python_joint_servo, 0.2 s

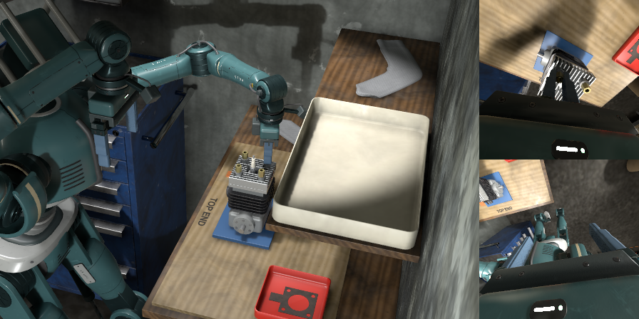R joints 164 32 -117 89 -31 110 -128, 311 -167 527, 0 0 -100, 0 -100 0, 110. L joints 97 51 -87 90 -86 98 -127, 504 285 222, 1 0 -100, 24 -97 1, 13. Torso joints 423. Base. Camera 799 -1071 1240, -21 77 -60, 96 29 3
right.servo_j([2.861, 0.561, -2.045, 1.555, -0.536, 1.919, -2.227])
right.gripper.move(0.110)
left.servo_j([1.693, 0.891, -1.517, 1.564, -1.496, 1.712, -2.221])
left.gripper.move(0.013)
torso.move(0.423)
base.move(0.000, 0.000, 0.000)

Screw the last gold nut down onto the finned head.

right.servo_j([2.862, 0.561, -2.045, 1.553, -0.535, 1.920, -2.227])
left.servo_j([1.692, 0.892, -1.515, 1.565, -1.493, 1.714, -2.684])
left.gripper.move(0.000)
